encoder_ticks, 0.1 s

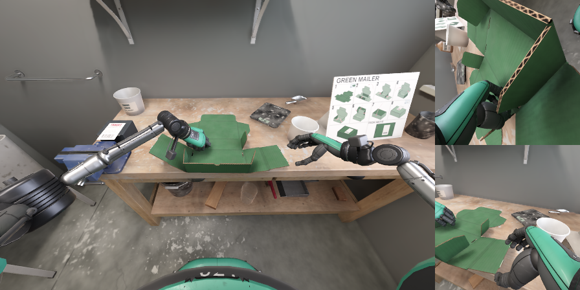R joints -15 55 15 117 83 -47 13, 444 -282 106, 10 58 -81, 99 4 15, 60, tips 15 9 124, 21 85 125, 4 84 125, -12 85 122, -28 86 110. L joints 54 35 -60 90 56 -62 -52, 557 104 24, 43 28 -86, -8 96 27, 10, tips 14 -52 119, 22 -59 121, 4 -94 123, -12 -87 122, -27 -70 109. Torso joints 325. Base. Head 0 43. Camera 104 -1 503, 70 0 -72, 0 -100 0
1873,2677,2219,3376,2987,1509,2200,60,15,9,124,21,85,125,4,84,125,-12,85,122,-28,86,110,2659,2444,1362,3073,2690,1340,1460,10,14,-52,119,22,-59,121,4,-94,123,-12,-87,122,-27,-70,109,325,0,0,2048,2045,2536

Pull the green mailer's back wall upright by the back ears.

1877,2679,2214,3374,2987,1509,2201,60,15,9,124,21,84,126,4,85,125,-12,85,122,-28,86,110,2656,2437,1353,3055,2686,1336,1453,0,16,-57,116,22,-55,119,7,-100,123,-12,-87,122,-28,-70,109,324,0,0,2048,2045,2535
